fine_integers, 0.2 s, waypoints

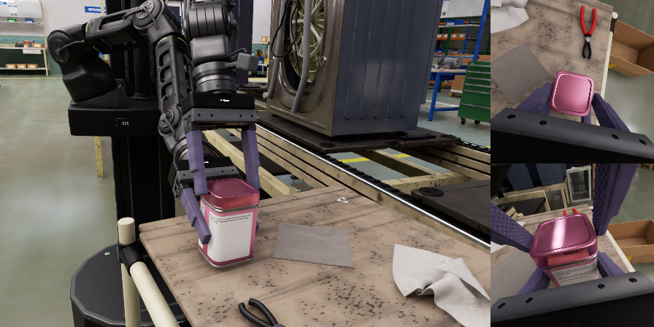R 785 31 814, 88 11 -46, 15 -99 5, 73. L 772 33 884, 44 0 -90, 14 -99 8, 81. Camera 1294 -147 1094, -89 35 -30, 36 93 3
78484,3148,81361,-26421,-2383,-16112,7343,77213,3300,88438,30092,2454,7047,8123

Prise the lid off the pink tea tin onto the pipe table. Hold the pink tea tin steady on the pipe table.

78502,3180,81157,-26170,-1970,-15841,6342,77306,3235,89523,29144,2693,6981,7108
